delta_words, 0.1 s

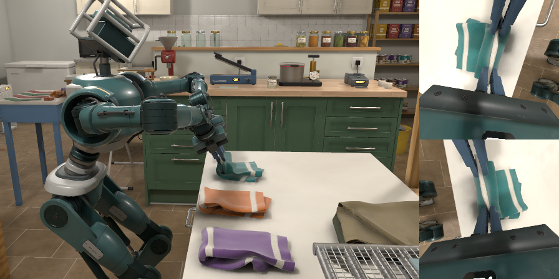R 38 441 1271, 38 83 40, 91 -42 0, 7. L 38 440 1362, 38 87 -32, -91 41 2, 8. Base. Camera 1312, 0 28 96, 100 0 0

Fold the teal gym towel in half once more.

R right 13 up 15 near 1 tipleft 2 close 2 L right 13 up 15 tipaway 1 tipleft 1 close 2 B500500500
